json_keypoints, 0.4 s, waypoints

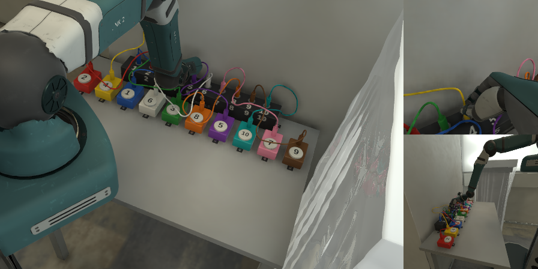R 612 391 822, 14 70 -70, 98 -19 0, 0, tips 18 39 125, 18 55 126, 6 44 64. Base. Camera -12 -411 1653, 46 48 -75, 79 -60 9
{"arm": {"points": [594.6, 306.4, 905.5, 601.8, 392.5, 821.6, 621.4, 388.6, 821.7], "thumb": [18.3, 39.0, 124.8], "index": [17.6, 55.2, 126.1], "middle": [6.4, 43.7, 63.7]}, "base": [0.0, 0.0, 0.000]}

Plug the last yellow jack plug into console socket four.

{"arm": {"points": [594.5, 307.8, 902.4, 600.9, 392.9, 817.5, 620.6, 389.1, 817.4], "thumb": [16.3, 47.4, 121.4], "index": [18.1, 46.6, 122.6], "middle": [6.4, 44.5, 64.4]}}
